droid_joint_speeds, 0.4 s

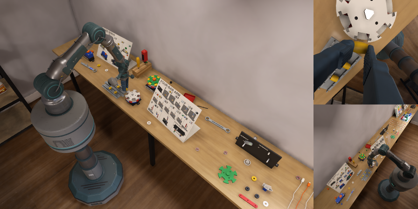R joints 51 60 98 -7 30 -107, 343 -406 938, -14 8 -99, -87 46 16, 23. Torso joints 427. Base. Camera -943 -486 2235, 64 -9 -77, -16 -99 -1

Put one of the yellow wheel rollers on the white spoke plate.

[0.03, 0.08, -0.02, -0.06, -0.07, -0.09, 1.00, 0.000, 0.000, 0.000, 0.000]
